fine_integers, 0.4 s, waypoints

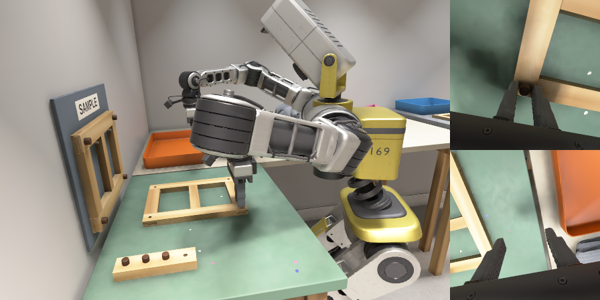R 485 -115 132, 0 0 -100, 35 -94 0, 60. L 282 138 37, 0 0 -100, 36 -93 0, 22. Base. Camera 166 802 408, 21 -92 -32, -98 -21 -5
48455,-11484,13158,-30909,-5531,2,6021,28231,13762,3695,-30879,-5684,17,2177,0,0,0

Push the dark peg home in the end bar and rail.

48447,-11473,13145,-30922,-5536,1,6021,28297,13847,5164,-30884,-5694,14,2126,-8,0,-1
